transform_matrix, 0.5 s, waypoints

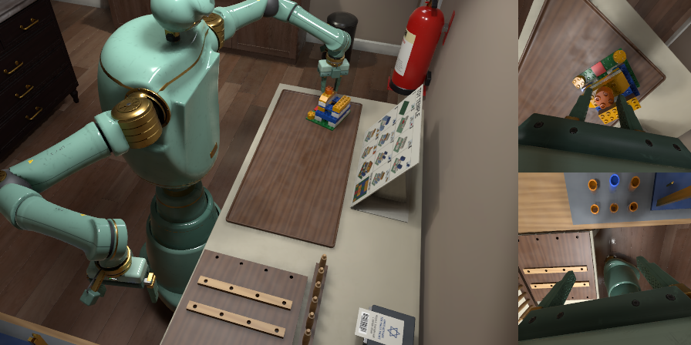R 158 -562 225, 0 0 -100, -99 -17 0, 110. L 451 512 135, -1 1 -100, 90 43 0, 44. Base. Camera 546 -927 1091, -18 68 -72, 96 28 2
right matrix: 0.172 -0.985 0.004 0.158 -0.985 -0.172 -0.001 -0.562 0.001 -0.003 -1.000 0.225; gripper: 0.110
left matrix: -0.429 0.903 -0.009 0.451 0.903 0.429 0.011 0.512 0.014 -0.004 -1.000 0.135; gripper: 0.044
base: 0.000 0.000 0.000

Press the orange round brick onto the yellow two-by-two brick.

left matrix: -0.429 0.903 -0.009 0.444 0.903 0.429 0.011 0.503 0.014 -0.004 -1.000 0.191; gripper: 0.095
